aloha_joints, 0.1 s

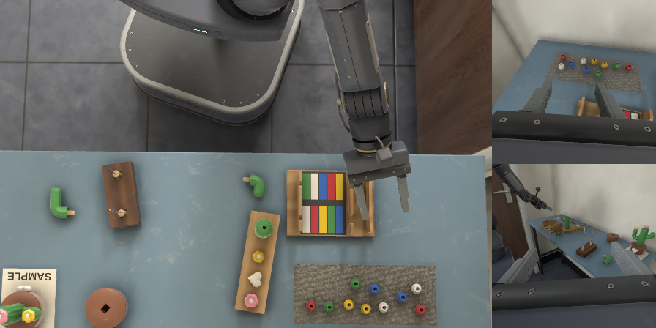R joints 92 12 48 102 50 97 50, 356 -316 277, 34 93 -11, 94 -33 11, 110. L joints -26 15 -74 121 152 21 13, 435 532 148, 70 49 -51, 50 -85 -13, 64. Torso joints 391. Base. Camera 604 321 1434, -12 -5 -99, -33 94 0
[-0.454, 0.267, -1.298, 2.113, 2.655, 0.369, 0.223, 0.58, 1.603, 0.205, 0.841, 1.788, 0.881, 1.699, 0.869, 1.00, 0.391, 0.000, 0.000, 0.000]

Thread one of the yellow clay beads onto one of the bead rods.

[-0.411, 0.518, -1.237, 1.961, 2.737, 0.237, 0.478, 0.52, 1.602, 0.206, 0.841, 1.787, 0.880, 1.700, 0.870, 1.00, 0.391, 0.000, 0.000, 0.000]
